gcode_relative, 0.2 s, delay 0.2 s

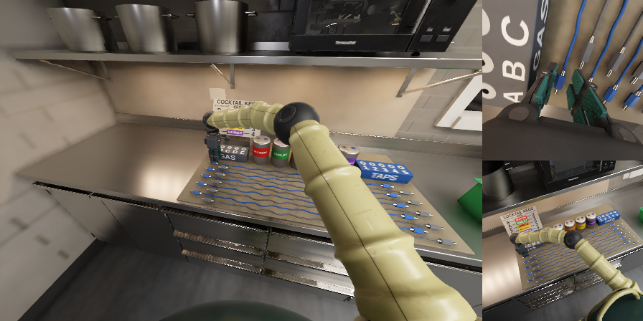R 869 255 60, -1 0 -100, -100 9 1, 28. Base. Camera 137 11 603, 80 10 -60, 13 -99 0

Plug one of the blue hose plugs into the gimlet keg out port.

G91 G1 X-0.3 Y-0.1 Z-8.9
